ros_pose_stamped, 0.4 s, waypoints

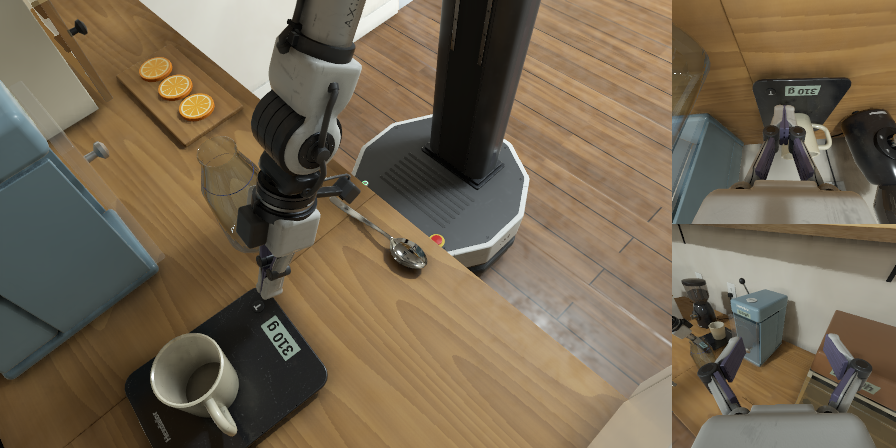R 610 -223 417, 88 47 -7, 48 -86 16, 96. L 712 301 86, 42 3 -91, 9 99 8, 0. Camera 782 587 631, -29 -45 -84, -74 66 -10
right_pose: {position: {x: 0.6103, y: -0.2231, z: 0.4169}, orientation: {x: -0.694, y: -0.235, z: -0.671, w: 0.114}}
right_gripper: {position: 0.0960}
left_pose: {position: {x: 0.7124, y: 0.3012, z: 0.0863}, orientation: {x: 0.053, y: 0.975, z: 0.028, w: 0.216}}
left_gripper: {position: 0.0000}

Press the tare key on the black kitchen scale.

right_pose: {position: {x: 0.6103, y: -0.2232, z: 0.4169}, orientation: {x: -0.693, y: -0.236, z: -0.672, w: 0.114}}
left_pose: {position: {x: 0.7373, y: 0.2870, z: 0.0583}, orientation: {x: 0.062, y: 0.972, z: 0.030, w: 0.223}}
